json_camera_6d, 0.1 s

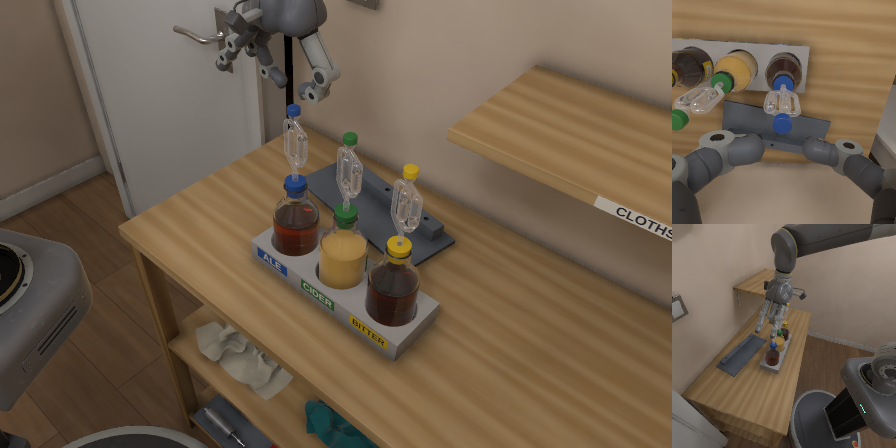R -65 -202 815, 1 71 71, -74 -47 48, 32, tips 0 -29 157, 30 124 157, 0 26 160, -30 124 157. Base. Camera 754, 3 -74 -67
{"arm": {"position": [-0.065, -0.202, 0.815], "rotation": [-0.669, 0.533, -0.518, -0.743, -0.466, 0.479], "gripper": 0.032, "thumb": [0.000, -0.029, 0.157], "index": [0.030, 0.124, 0.157], "middle": [0.000, 0.026, 0.160], "ring": [-0.030, 0.124, 0.157]}, "base": [0.000, 0.000, 0.000]}

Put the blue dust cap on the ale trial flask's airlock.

{"arm": {"position": [-0.066, -0.209, 0.806], "rotation": [-0.669, 0.533, -0.518, -0.743, -0.467, 0.480], "gripper": 0.041, "thumb": [0.000, -0.037, 0.158], "index": [0.030, 0.124, 0.157], "middle": [0.000, 0.035, 0.160], "ring": [-0.030, 0.124, 0.158]}, "base": [0.000, 0.000, 0.000]}
